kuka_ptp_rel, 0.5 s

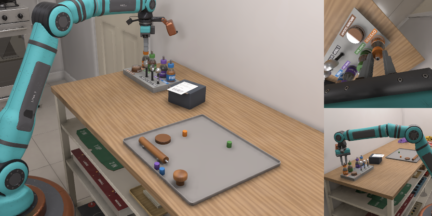R joints -36 26 71 0 83 55, 755 502 125, 0 0 -100, 33 95 0, 23. Base. Camera 275 -1255 680, 28 86 -44, 95 -30 0

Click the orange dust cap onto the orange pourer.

PTP_REL {A1 0.48, A2 -0.67, A3 -1.43, A4 0.00, A5 2.09, A6 -0.49}
GRIP(22.5)
